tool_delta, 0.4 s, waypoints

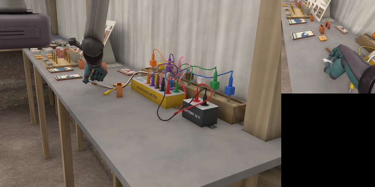R -224 324 1137, -39 91 16, 38 0 93, 0, tips 18 35 106, 19 56 107, 6 44 63, -10 41 57, -22 41 52. Base. Camera 352, 0 31 95, 100 -1 0

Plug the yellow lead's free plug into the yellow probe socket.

R496500511499504500500t501510496i501491495m500501499r500502499l500501499 B500500500
